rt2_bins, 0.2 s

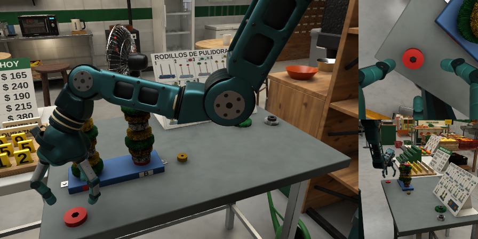R 385 322 79, -1 -1 -100, -23 -97 1, 81, tips 0 -49 152, 42 24 152, -42 24 153. Base. Camera -96 447 452, 67 -61 -42, -68 -74 -2

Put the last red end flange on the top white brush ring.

0 130 135 110 128 127 137 114 128 128 128 128 128 128 128 128 128 128 128 128
